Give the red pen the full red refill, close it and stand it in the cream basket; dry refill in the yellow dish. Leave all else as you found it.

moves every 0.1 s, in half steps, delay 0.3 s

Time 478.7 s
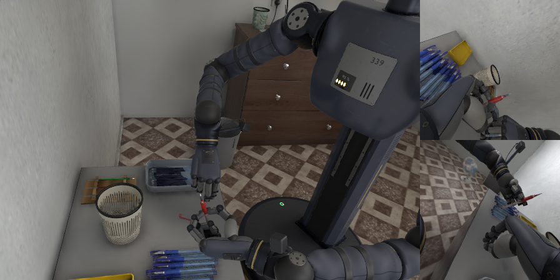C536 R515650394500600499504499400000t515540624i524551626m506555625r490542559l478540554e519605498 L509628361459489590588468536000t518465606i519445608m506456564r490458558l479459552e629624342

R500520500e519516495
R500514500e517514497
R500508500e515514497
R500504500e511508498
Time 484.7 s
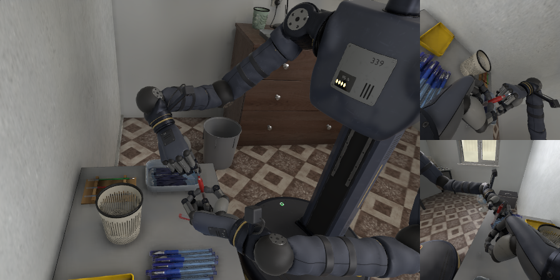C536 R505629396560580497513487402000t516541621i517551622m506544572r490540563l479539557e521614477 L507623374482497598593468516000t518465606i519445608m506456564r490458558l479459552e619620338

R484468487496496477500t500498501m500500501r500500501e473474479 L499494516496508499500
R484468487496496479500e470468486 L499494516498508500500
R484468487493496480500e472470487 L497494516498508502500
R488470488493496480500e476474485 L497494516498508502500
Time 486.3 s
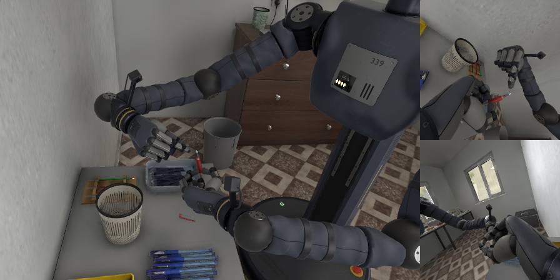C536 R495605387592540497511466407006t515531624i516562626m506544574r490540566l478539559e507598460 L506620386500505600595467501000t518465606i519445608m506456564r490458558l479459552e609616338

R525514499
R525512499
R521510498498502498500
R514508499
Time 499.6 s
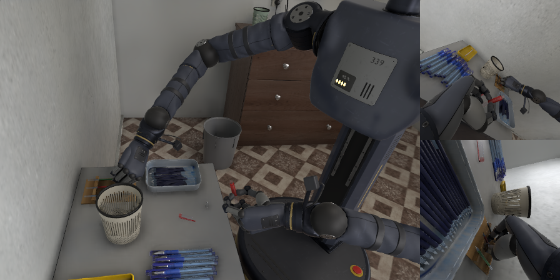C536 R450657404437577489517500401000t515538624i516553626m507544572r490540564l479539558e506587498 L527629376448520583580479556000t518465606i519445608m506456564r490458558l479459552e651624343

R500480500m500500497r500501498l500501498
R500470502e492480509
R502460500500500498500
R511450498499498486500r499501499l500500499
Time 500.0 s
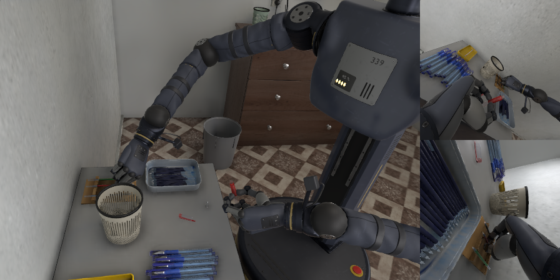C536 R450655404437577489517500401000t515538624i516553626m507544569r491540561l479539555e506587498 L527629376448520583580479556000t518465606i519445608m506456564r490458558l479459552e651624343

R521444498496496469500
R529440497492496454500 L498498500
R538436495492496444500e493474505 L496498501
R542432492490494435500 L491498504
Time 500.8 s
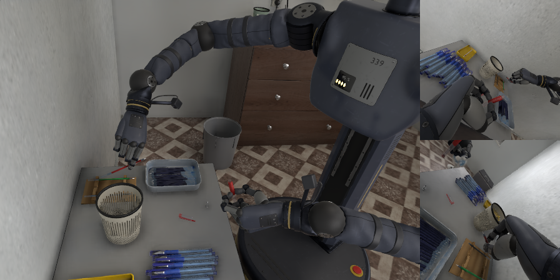C536 R462632402483597480517483403000t515538624i516553626m507544567r490541559l478540554e502574502 L525629377448520583580479555000t518465606i519445608m506456564r490458558l479459552e650625344

R546426484495492418500 L472498507
R546428482499492418500 L472496507
R546432482500492423500 L472496509
R544436484499490427500 L474498509
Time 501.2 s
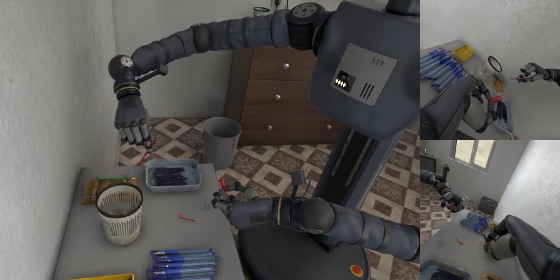C536 R474615399540588475509470405000t515538624i516553626m507544567r490541559l478540554e499574495 L520628379448520583580479555000t518465606i519445608m506456564r490458558l479459552e644626346

R540442483500490433500 L474496509
R536456484500490443500 L472496507
R529478485499494459500 L472496507
R521496488500496476500 L474498507
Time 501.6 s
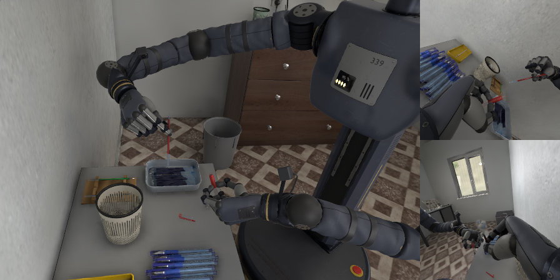C536 R486599395583552479497468405000t515538624i516553626m507544567r490541559l478540554e498577486 L513628381448520583581479555000t518465606i519445608m506456564r490458558l479459552e638627348

R514506492 L476496508
R507510495500500498500 L480496507
L485498505
R502502500 L491500502
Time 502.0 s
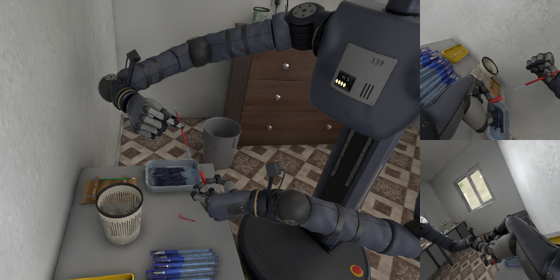C536 R492594393594528484493470405000t515538624i516553626m507544567r490541559l478540554e498581481 L507627382448520583580479555000t518465606i519445608m506456564r490458558l479459552e632628350

hold
hold
R500502498
R503504496
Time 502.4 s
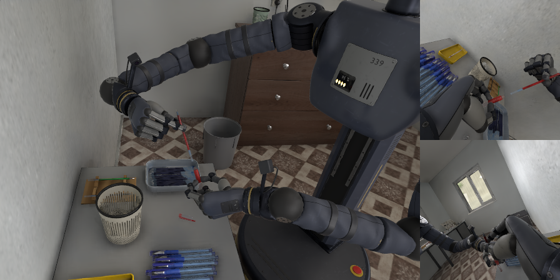C536 R492595392594528483493470405000t515538624i516553626m507544567r490541559l478540554e499582481 L505627383448520583580479556000t518465606i519445608m506456564r490458558l479459552e628628351

R507508495
R507510495
R507510497500502502500
R505506497
R502502498
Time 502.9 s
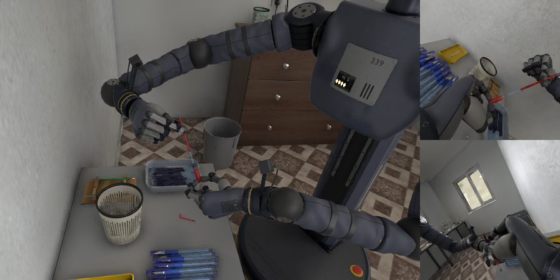C536 R493596392594528483493470405000t515538624i516553626m507544567r490541559l478540554e499582481 L505627383448520583580479556000t518465606i519445608m506456564r490458558l479459552e628628351

hold
L498500500
hold
hold
R500502500
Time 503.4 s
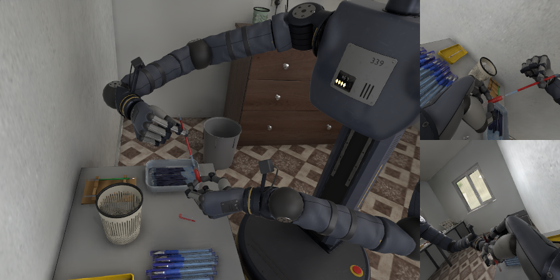C536 R494597391594529483492469405000t515538624i516553626m507544567r490541559l478540554e499583481 L505627383448520583580479556000t518465606i519445608m506456564r490458558l479459552e628628351

R502504498
R504508499
R505510497
R505510497
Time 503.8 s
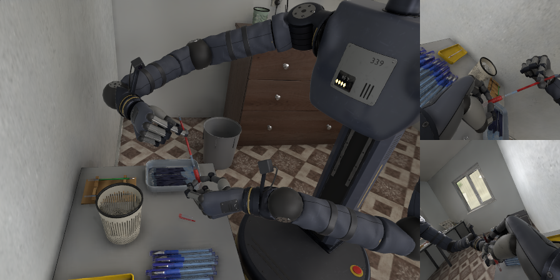C536 R494598391594529483492469405000t515538624i516553626m507544567r490541559l478540554e499583481 L504627383448520583580479556000t518465606i519445608m506456564r490458558l479459552e628628351

R505510497
R503508496
R502506498
hold
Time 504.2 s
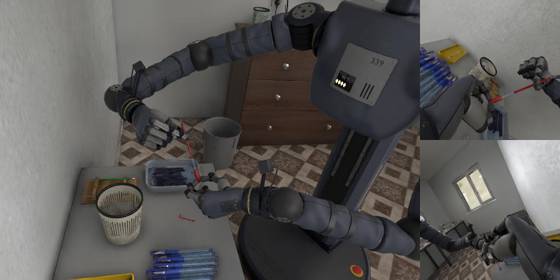C536 R495600390594529483492469405000t515538624i516553626m507544567r490541559l478540554e500584481 L504627383448520583580479556000t518465606i519445608m506456564r490458558l479459552e628628351

hold
R500500500
hold
hold
R502504498
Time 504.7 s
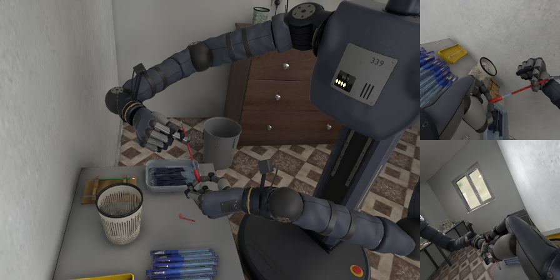C536 R495601390594529483492469405000t515538624i516553626m507544567r490541559l478540554e500584481 L504627383448520583580479556000t518465606i519445608m506456564r490458558l479459552e628628351

R505512495
R508520491
R510526490
R512530490
R514532490
R514532490
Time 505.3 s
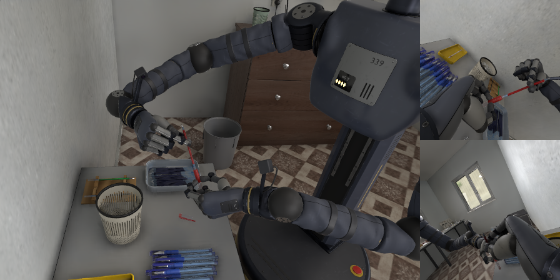C536 R496603389594529483492469405000t515538624i516553626m507544567r490541559l478540554e500585480 L504627383448520583580479556000t518465606i519445608m506456564r490458558l479459552e628628351

R512530490
R508522491
R505514495
R502508498
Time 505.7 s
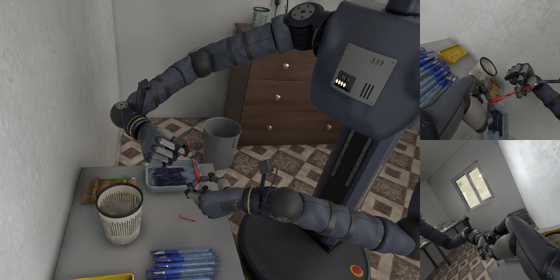C536 R499610387594529483492469405000t515538624i516553626m507544567r490541559l478540554e501589478 L504627383448520583580479556000t518465606i519445608m506456564r490458558l479459552e628628351

R502502498
hold
hold
Rt501505499i501495499
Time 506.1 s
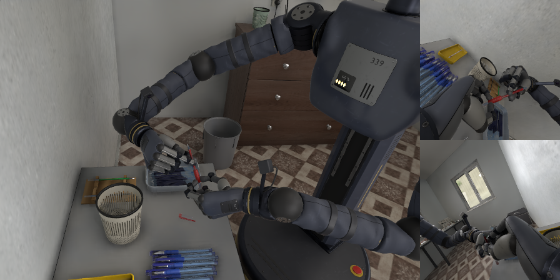C536 R500614386594529483492469405000t515538624i516553626m507544567r490541559l478540554e502590476 L504627383448520583580479556000t518465606i519445608m506456564r490458558l479459552e628628351

Rt500502500i500498500
Rt500499500i500501500
Rt500498500i500502500
Rt500497499i499504499
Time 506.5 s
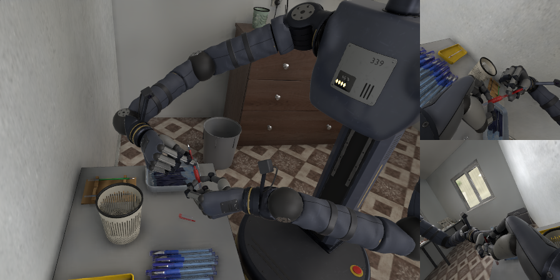C536 R500614385594529483492469405000t515538624i516553626m507544567r490541559l478540554e502590476 L504627383448520583580479556000t518465606i519445608m506456564r490458558l479459552e628628351

Rt500497500i499506500
Rt500493500i498512499m500500503r500500502l500500502
Rt500496500i499509500m500500502l500500503
Ri499505500m500500502l500500503
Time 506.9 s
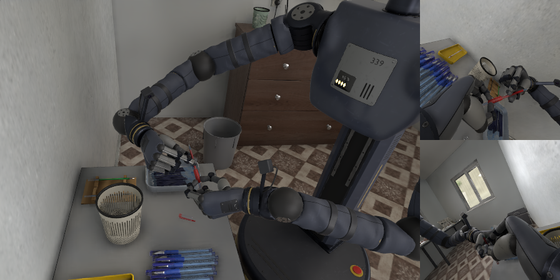C536 R500614385594529483492469405000t515535625i516554626m507544567r490541559l478540554e502590476 L504627383448520583580479556000t518465606i519445608m506456564r490458558l479459552e628628351

Rm500500502r500500502
Rr500500502l500500502
R494498501m499500502r500500502
R487496504m499500502r500500502
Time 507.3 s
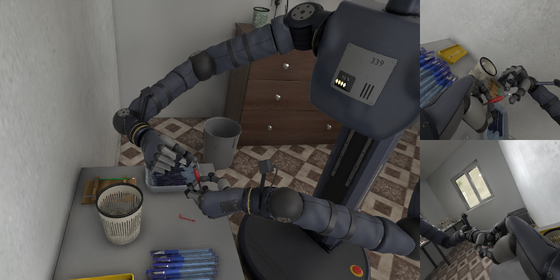C536 R500614385594529483492469405009t515530624i515564626m507544569r490541561l478540556e502590476 L504627383448520583580479556000t518465606i519445608m506456564r490458558l479459552e628628351

R479492504m500500502r500500502l501500501
R471490505m500500502
R464488506m500500502
R466490506m500500502r500499501l500499501
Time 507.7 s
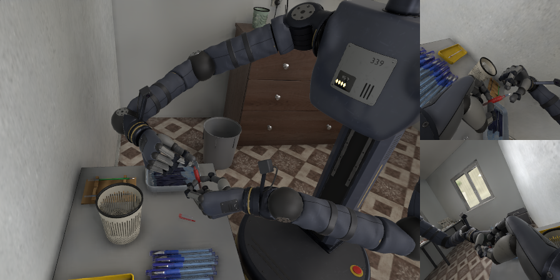C536 R499613386594529482492469405008t515530624i515564626m506544571r490541563l478540558e502590476 L504627383448520583580479556000t518465606i519445608m506456564r490458558l479459552e628628351

R475492505
R485494503r500499501
R494498501l501500500
hold
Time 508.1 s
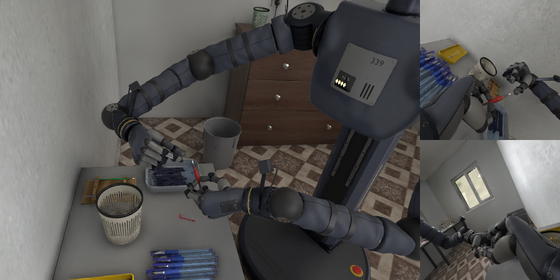C536 R492611387594529482492469405008t515530624i515564626m506544573r490541565l478540559e501588472 L504627383448520583580479556000t518465606i519445608m506456564r490458558l479459552e628628351

R500500500
hold
hold
Rt500496501i500506501m499500504
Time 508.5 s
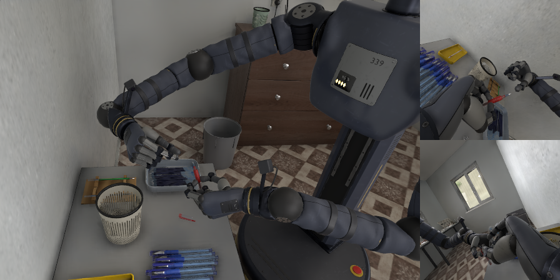C536 R490611387594529483492469405008t515530624i515564626m506544574r490540566l479539559e500587470 L504627383448520583580479556000t518465606i519445608m506456564r490458558l479459552e628628351

Rt500483502i499519502m499504521
Rt500468501i505532501m498526543
Rt500464498i507533498m499551545
Rt500473496i507523496m500557528
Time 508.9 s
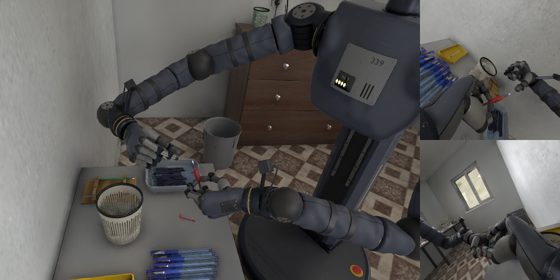C536 R490611387594529483492469405009t515530624i515565626m506544575r490540566l479539559e500587470 L504627383448520583580479556000t518465606i519445608m506456564r490458558l479459552e628628351

Ri505511497m502536508
Rm502518500
hold
hold
